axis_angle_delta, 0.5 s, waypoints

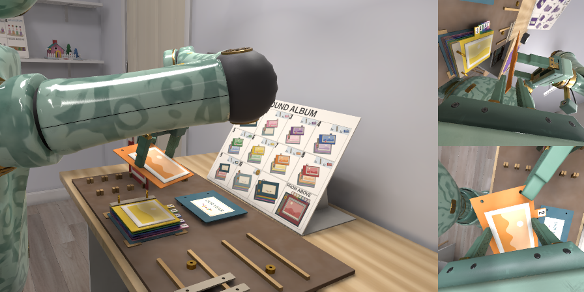R 423 -12 165, -13 32 -94, 92 40 1, 83. L 439 63 176, -38 -89 -25, 13 -32 94, 22. Camera 111 -741 401, 53 81 -25, 84 -54 5

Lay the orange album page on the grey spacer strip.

right position: -0.4 -0.2 -1.0; rotation: -0.62 -0.17 -0.77 3.9; gripper: 7.3
left position: 1.3 3.9 1.0; rotation: -0.92 -0.35 0.16 0.2
